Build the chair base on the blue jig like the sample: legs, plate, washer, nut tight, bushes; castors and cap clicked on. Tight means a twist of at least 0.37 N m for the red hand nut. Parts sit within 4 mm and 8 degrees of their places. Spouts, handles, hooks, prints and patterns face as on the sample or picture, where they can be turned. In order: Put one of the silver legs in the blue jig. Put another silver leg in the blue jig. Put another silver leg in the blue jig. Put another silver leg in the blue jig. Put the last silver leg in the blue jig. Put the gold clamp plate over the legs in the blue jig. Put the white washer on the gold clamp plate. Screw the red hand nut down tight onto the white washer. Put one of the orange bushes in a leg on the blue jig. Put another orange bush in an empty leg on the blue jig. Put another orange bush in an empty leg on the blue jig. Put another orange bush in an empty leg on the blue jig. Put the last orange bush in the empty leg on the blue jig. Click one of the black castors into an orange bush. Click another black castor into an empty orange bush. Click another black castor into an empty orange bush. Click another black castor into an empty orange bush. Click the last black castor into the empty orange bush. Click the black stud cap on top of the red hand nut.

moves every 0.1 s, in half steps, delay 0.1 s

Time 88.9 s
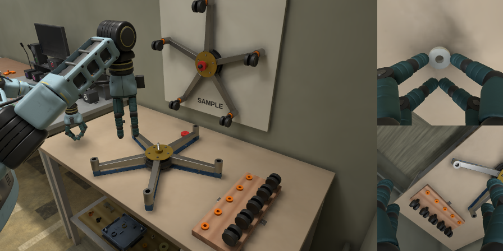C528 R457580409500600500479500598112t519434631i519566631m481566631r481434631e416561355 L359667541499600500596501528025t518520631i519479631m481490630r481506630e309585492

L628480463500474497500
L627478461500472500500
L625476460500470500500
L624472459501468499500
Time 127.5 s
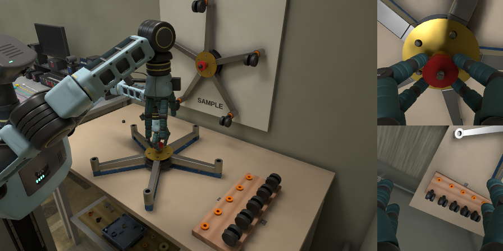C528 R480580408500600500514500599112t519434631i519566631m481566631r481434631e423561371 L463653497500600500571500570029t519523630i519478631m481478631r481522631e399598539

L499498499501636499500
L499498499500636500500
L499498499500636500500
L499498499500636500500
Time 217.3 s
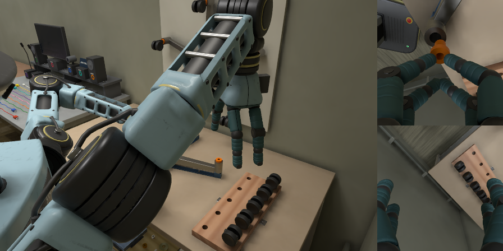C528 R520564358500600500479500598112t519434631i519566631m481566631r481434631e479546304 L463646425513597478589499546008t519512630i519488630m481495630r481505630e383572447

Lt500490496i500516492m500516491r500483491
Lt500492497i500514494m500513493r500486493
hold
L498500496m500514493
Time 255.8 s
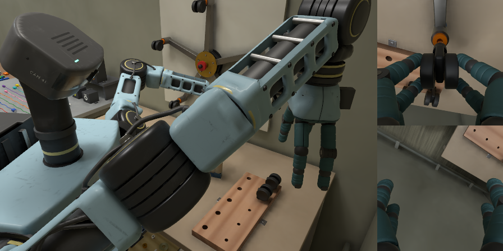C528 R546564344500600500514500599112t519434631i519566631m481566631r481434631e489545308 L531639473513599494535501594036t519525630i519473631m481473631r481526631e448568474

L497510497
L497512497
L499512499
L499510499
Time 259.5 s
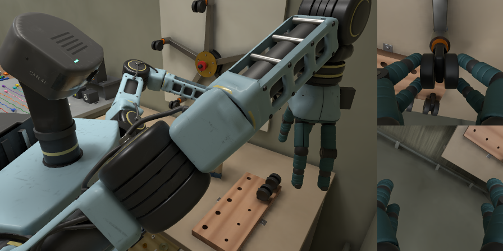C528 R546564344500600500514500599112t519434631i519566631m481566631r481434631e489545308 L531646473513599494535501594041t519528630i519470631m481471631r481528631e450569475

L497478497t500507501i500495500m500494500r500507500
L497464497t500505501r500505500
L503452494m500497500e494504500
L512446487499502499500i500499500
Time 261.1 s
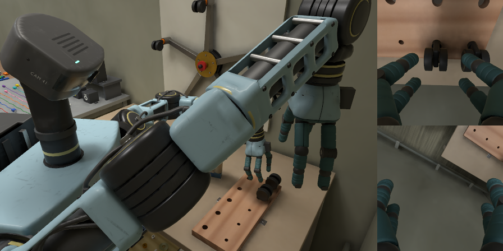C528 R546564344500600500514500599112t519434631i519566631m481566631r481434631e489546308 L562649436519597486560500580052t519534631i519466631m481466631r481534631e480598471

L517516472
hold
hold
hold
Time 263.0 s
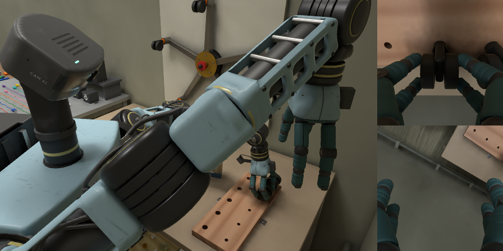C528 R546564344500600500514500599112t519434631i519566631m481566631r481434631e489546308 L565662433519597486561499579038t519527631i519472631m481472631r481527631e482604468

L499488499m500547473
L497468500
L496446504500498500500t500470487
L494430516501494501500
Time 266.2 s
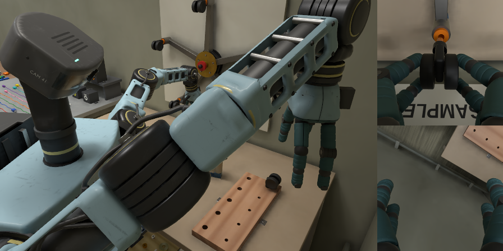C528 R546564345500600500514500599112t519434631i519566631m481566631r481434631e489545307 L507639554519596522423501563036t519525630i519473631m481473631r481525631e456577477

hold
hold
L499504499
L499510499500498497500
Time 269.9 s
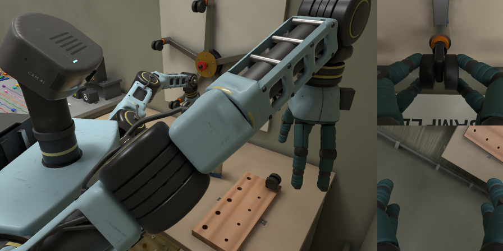C528 R546565345500600500514500599112t519434631i519566631m481566631r481434631e489546308 L507646554520595523422501562036t519525629i519473631m481473631r481525630e457579477

hold
hold
hold
L497496497
L497500497t500477492i500537484m500537483r500465484
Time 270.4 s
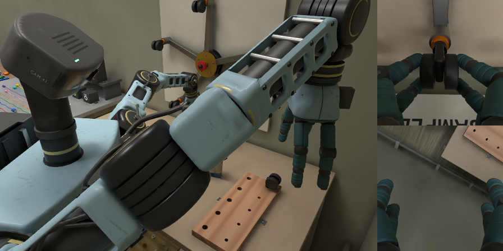C528 R546564345500600500514500599112t519434631i519566631m481566631r481434631e489545307 L507646554520595523422501562036t519525629i519473631m481473631r481525630e456579477

L497498497500500500500t500492498i500514497m500514497r500487497
Lt500501500i500499500m500499500r500501500
L497494497t500503500i500497500m500497500r500503500
L497490497t500504500i500495500m500495500r500504500
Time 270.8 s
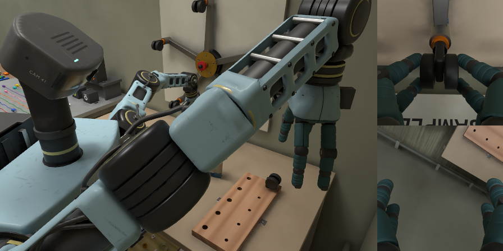C528 R546564344500600500514500599112t519434631i519566631m481566631r481434631e489545307 L507646554520595523422501562040t519527630i519471631m481471631r481527631e457579477

L497476497t500506501i500495500m500495500r500507500
L498460496
L504444487500504500500i500498500r500504500e490490499
L510438474499508501500m500499500
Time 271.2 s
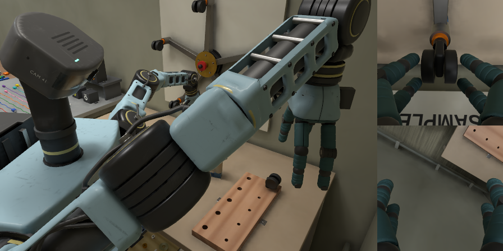C528 R546564344500600500514500599112t519434631i519566631m481566631r481434631e489545307 L507642554519595523422501563051t519533631i519466631m481466631r481534631e456577477

L524440449499520504500
L537448423499530507500
L551460403499538507500
L558470391496544507500
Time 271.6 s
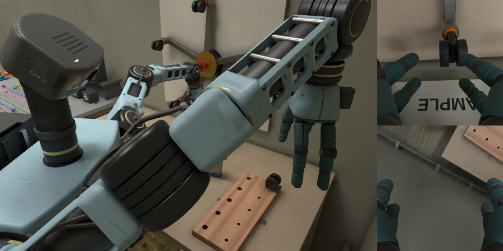C528 R546564345500600500514500599112t519434631i519566631m481566631r481434631e489545308 L512632545519596520430499571051t519534631i519466631m481466631r481534631e451571476

L565482386496546507500
L568492386496546507500
L569502385496546504500
L571508386496548504500e517516505
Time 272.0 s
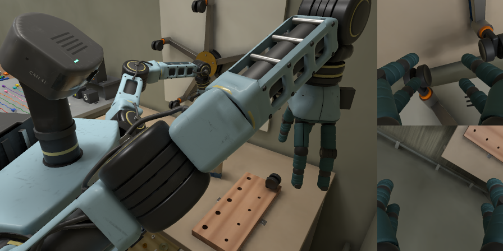C528 R546564344500600500514500599112t519434631i519566631m481566631r481434631e489546308 L523629526519597514451497587051t519534631i519466631m481466631r481534631e450569475

L572514385496548504500
L574516386496548504500
L572520387496548502500
L573522390496546502500
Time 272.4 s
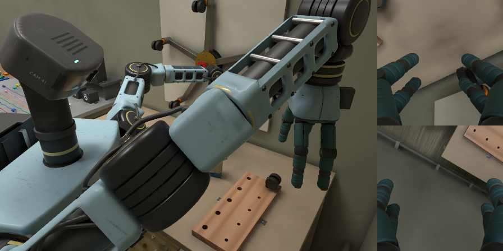C528 R546564344500600500514500599112t519434631i519566631m481566631r481434631e489546308 L536632507519598507477498597051t519534631i519466631m481466631r481534631e455572476

L573524390496546499500
L573528390497546500500
L573530390496546499500
L573530393497546497500
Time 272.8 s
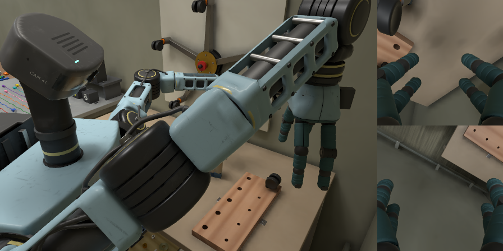C528 R546564344500600500514500599112t519434631i519566631m481566631r481434631e489546308 L549637488519598500504499600051t519534631i519466631m481466631r481534631e464581476

L571532395497546497500
L571532395498546496500
L571534395497546494500
L570536396497546494500
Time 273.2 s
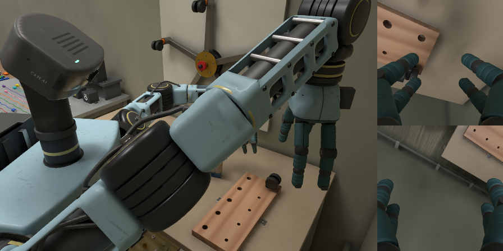C528 R546564344500600500514500599112t519434631i519566631m481566631r481434631e489546308 L561642470519598493531501595052t519534631i519466631m481466631r481534631e476593473

L569534400497544494500
L562532408497542494500e569544457
L549528425500532494500
L533520446500524494500
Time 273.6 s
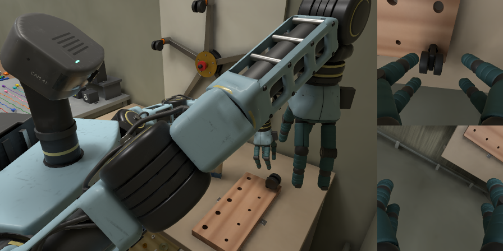C528 R546564344500600500514500599112t519434631i519566631m481566631r481434631e489545308 L573649453518597486555502584052t519534631i519466631m481466631r481534631e487601466

L517512469
hold
hold
hold
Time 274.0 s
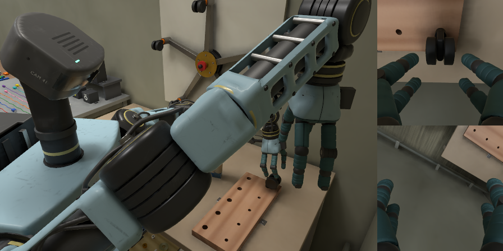C528 R546564344500600500514500599112t519434631i519566631m481566631r481434631e489545308 L577651448519597484561501579052t519534631i519466631m481466631r481534631e490602464

L497498497
hold
L497504497
L496516499501500501500
L496530499
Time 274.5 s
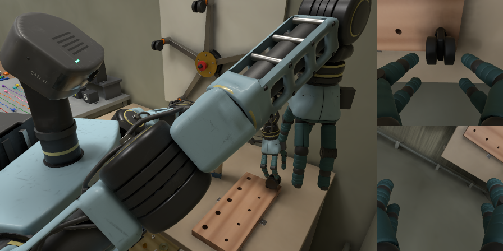C528 R546564344500600500514500599112t519434631i519566631m481566631r481434631e489545307 L577652448519597485561501579052t519534631i519466631m481466631r481534631e490603464

L497544500503502500500
L497548500
L496542499
L497528497t500495500i500505500m500505500r500495500
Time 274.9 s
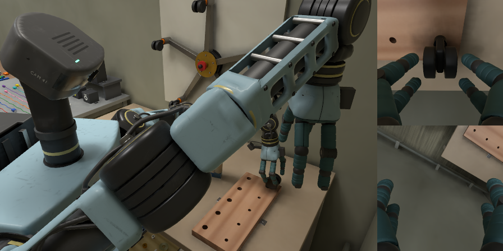C528 R546564344500600500514500599112t519434631i519566631m481566631r481434631e489545308 L577660448519597486562500578052t519534631i519466631m481466631r481534631e490605464

L497516497
L499508499t500495500i500505500m500505500r500495500
Lt500495500i500505500m500505500r500495500
Li500505500m500505500r500495500
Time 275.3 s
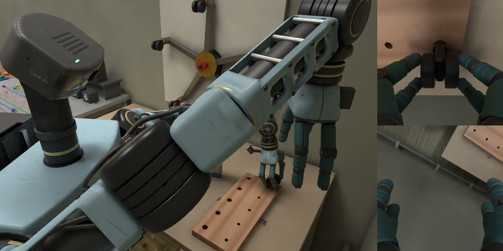C528 R546564344500600500514500599112t519434631i519566631m481566631r481434631e489545307 L577662448519597486562500579041t519528631i519471631m481471631r481529631e490606464

L497498497t500501500i500499500m500501500r500495500
Lt500489497i500518495m500518495r500483496
Lt500476492i500536485m500536485r500466486
L499494499t500468485i500547473m500548472r500455474
L499480499t500469486i500546474m500546473r500455474
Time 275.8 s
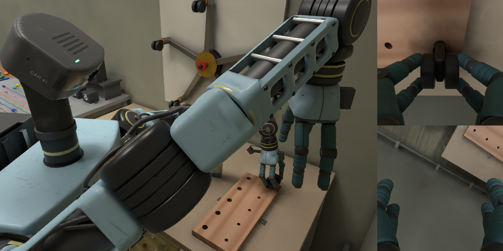C528 R546564344500600500514500599112t519434631i519566631m481566631r481434631e489545308 L577662448519597486562500579037t519526630i519473631m481473631r481526631e490606464

L497462500500498500500
L493448507499494501500r500456475
L488444519499486504500
L479450538499474507500
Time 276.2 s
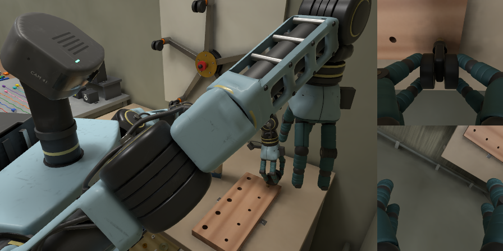C528 R546564344500600500514500599112t519434631i519566631m481566631r481434631e489545307 L576655449518597486559501580036t519525630i519473631m481473631r481526631e489603465

L469458555499464510500
L458466567499458510500
L453470573499456510500
L446472575501454511500
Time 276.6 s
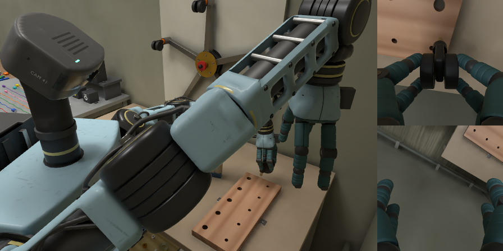C528 R546564345500600500514500599112t519434631i519566631m481566631r481434631e489545308 L570649460516598489539504592036t519525630i519473631m481473631r481526631e484599468

L443474575501454511500
L437478575501452511500
L433480577500454508500
L430480577500454508500
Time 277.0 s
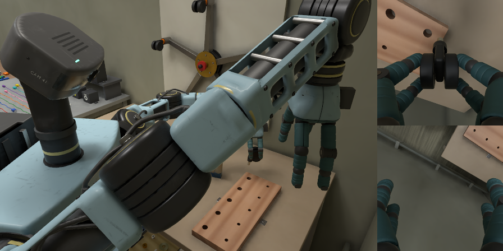C528 R546564344500600500514500599112t519434631i519566631m481566631r481434631e489545307 L560645474512599493512506599036t519525630i519473631m481473631r481526631e476593473

L424480577503454508500
L422482577503452508500
L417482576503452508500
L414484576503454508500
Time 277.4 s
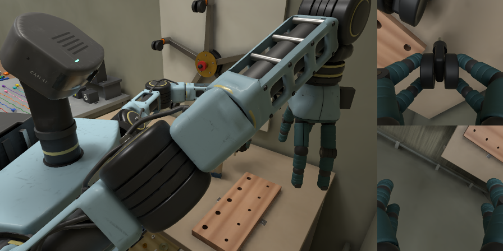C528 R546564344500600500514500599112t519434631i519566631m481566631r481434631e489545307 L548643487510600497484504599036t519525630i519473631m481473631r481526631e466583476

L409484577503454508500
L406484577503454506500
L403486574503452506500e447452495
L400486574503452506500e447460493
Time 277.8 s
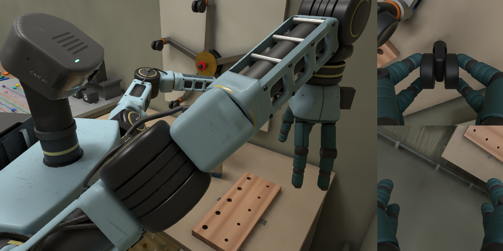C528 R546564344500600500514500599112t519434631i519566631m481566631r481434631e489545307 L532640501506600501457502590036t519525630i519473631m481473631r481526631e457573476

L399488573506452505500
L396488573506452505500
L392490572506452505500
L390490570506452505500
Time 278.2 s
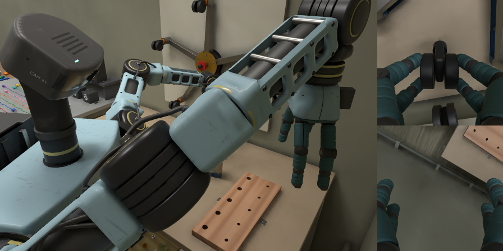C528 R546564344500600500514500599112t519434631i519566631m481566631r481434631e489546308 L515639514503600505433498575036t519525630i519473631m481473631r481526631e448566474

L387490568507452504500
L387492565507454504500e460484488
L384492565509454502500
L384494562507452501500
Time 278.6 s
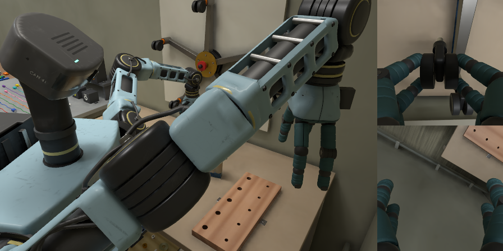C528 R546564344500600500514500599112t519434631i519566631m481566631r481434631e489546308 L496638526499600509415494553036t519525630i519473631m481473631r481526631e441562472

L383494561507452501500
L384494557509452502500
L385496555510454501500
L384496554510454501500
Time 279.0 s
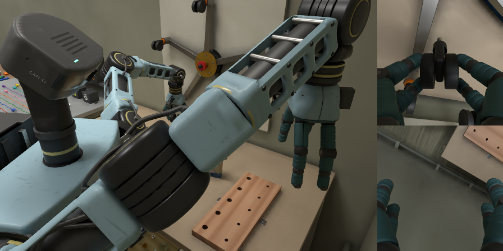C528 R546564344500600500514500599112t519434631i519566631m481566631r481434631e489546308 L476637537496599513404492527036t519525630i519473631m481473631r481526631e435560470

L384496551511454499500e476506494
L385496547511454499500e476510497
L387498544511452499500
L389500539510452498500
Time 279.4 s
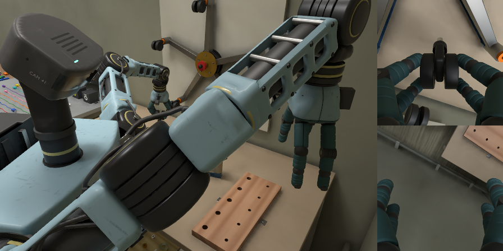C528 R546564344500600500514500599112t519434631i519566631m481566631r481434631e489546308 L457637546492598517400493499036t519525630i519473631m481473631r481526631e431561469

L391500536513454498500
L394500533513454498500
L397500530513454498500
L401502526513456495500
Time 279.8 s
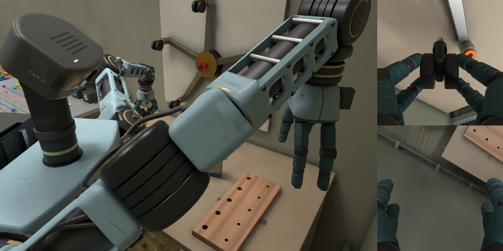C528 R546564344500600500514500599112t519434631i519566631m481566631r481434631e489546308 L438637552489597521404495471036t519525630i519473631m481473631r481526631e428563468

L408504521513458495500
L423504516511464497500
L441504511510470498500
L465502506506482500500
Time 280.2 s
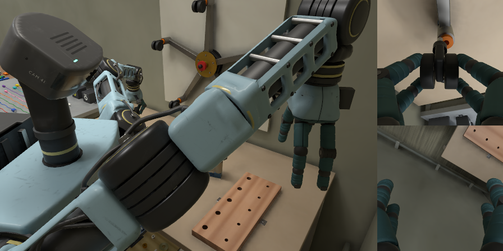C528 R546564344500600500514500599112t519434631i519566631m481566631r481434631e489546308 L425638556487596524413500450036t519525630i519473631m481473631r481526631e426566468

L483500501
hold
hold
L498504496501498501500
L498512496503496500500t500471488r500456474
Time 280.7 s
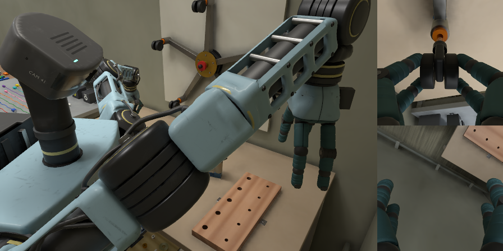C528 R546564344500600500514500599112t519434631i519566631m481566631r481434631e489546308 L423639557485596525415501447036t519525630i519473631m481473631r481526631e426566469

L498514496
L500512497
L500512497e497514503
L499512499
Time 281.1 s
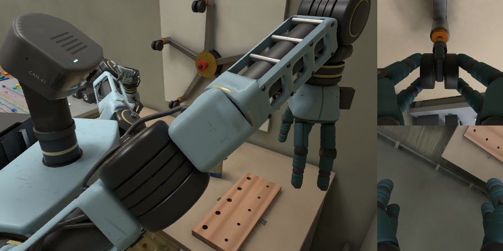C528 R546564344500600500514500599112t519434631i519566631m481566631r481434631e489546308 L423641556485595526416501446036t519525630i519473631m481473631r481526631e426567469

hold
hold
hold
hold
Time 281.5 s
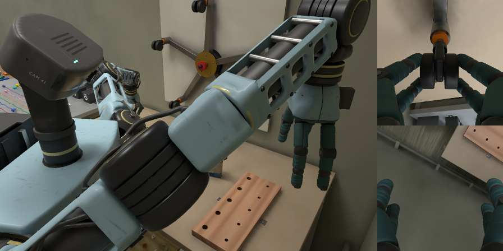C528 R546564344500600500514500599112t519434631i519566631m481566631r481434631e489546308 L423643557485596526416501446036t519525630i519473631m481473631r481526631e425568469

L498506496
L500514497
L500520497
L499520499
L497518497
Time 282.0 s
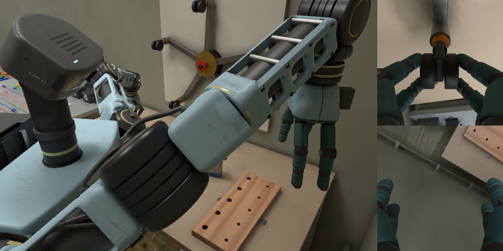C528 R546564344500600500514500599112t519434631i519566631m481566631r481434631e489546308 L423646557485596526416501446036t519525630i519473631m481473631r481526631e426569469

L496518499
L497522500
L496526502
L499528501t500470487r500456475
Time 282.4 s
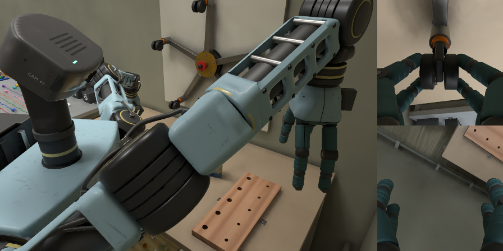C528 R546565343500600500514500599112t519434631i519566631m481566631r481434631e489546308 L422646556485595526416502446036t519525630i519473631m481473631r481526630e426571470

L499526501
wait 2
L500516500
L500508500
L499500499
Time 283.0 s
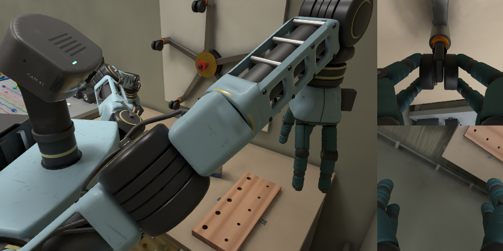C528 R546565344500600500514500599112t519434631i519566631m481566631r481434631e489546309 L422646556485595526416502446036t519525630i519473631m481473631r481525630e426571470

L500494497
hold
hold
hold
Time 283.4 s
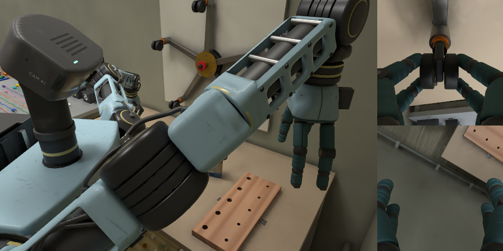C528 R545564345500600500514500599112t519434631i519566631m481566631r481434631e489546308 L423646557485596525416501446036t519525630i519473631m481473631r481526630e426570469

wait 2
L500498497
L500500497t500477492i500537484m500537483r500465484
Lt500492498i500514497m500514497r500487497
L500498497t500501500i500499500m500499500r500501500
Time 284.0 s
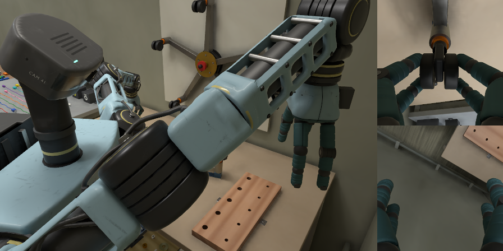C528 R545564344500600500514500599112t519434631i519566631m481566631r481434631e489546308 L423646556485596526416502446037t519525630i519472631m481473631r481526630e426570469

L500496497t500503500i500497500m500497500r500503500
L499490499t500504500i500495500m500495500r500504500
L497478497t500506501i500494500m500494500r500506500
L497462497t500506501i500496500m500496500r500506500
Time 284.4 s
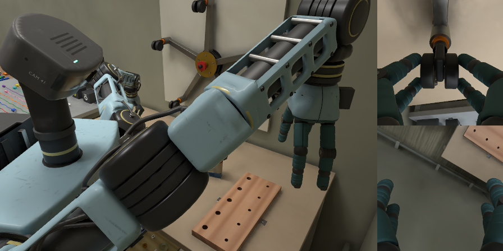C528 R546564344500600500514500599112t519434631i519566631m481566631r481434631e489546308 L423645557485596526416501446045t519530630i519468631m481469631r481530631e426569469

L498438496t500504501i500498500r500504500
L500422497t500494500i500506500m500507500r500494500
L500424497t500488500i500512500m500512500r500488500
L497440497t500489500i500512500
